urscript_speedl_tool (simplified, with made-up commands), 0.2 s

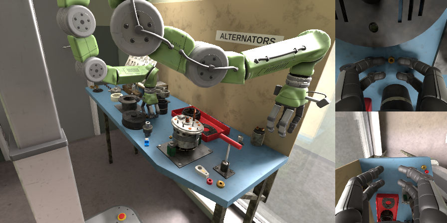R 383 306 537, 0 100 0, -82 0 -57, 31, tips 19 -23 147, 18 23 146, -18 23 147, -18 -24 147. L -79 503 967, 0 100 -1, -57 1 82, 22, tips 18 19 130, 18 -19 131, -18 -19 131, -18 19 131. Base. Camera 500, 2 43 90, 100 -4 0

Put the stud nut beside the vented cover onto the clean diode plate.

right: speedl(in_tool([0.002, -0.001, -0.001, 0.00, 0.00, 0.00]), a=5)
right: rq_move(193)
right: set_thumb([0.000, 0.000, 0.000])
right: set_index([0.000, 0.000, 0.000])
right: set_middle([0.000, 0.000, 0.000])
right: set_ring([0.000, 0.000, 0.000])
left: speedl(in_tool([0.000, 0.000, 0.000, 0.00, 0.00, 0.00]), a=5)
left: rq_move(212)
left: set_thumb([0.000, -0.010, 0.000])
left: set_index([0.000, 0.010, 0.000])
left: set_middle([0.000, 0.010, 0.000])
left: set_ring([0.000, -0.008, -0.002])
set_base([0.000, 0.000, 0.00])
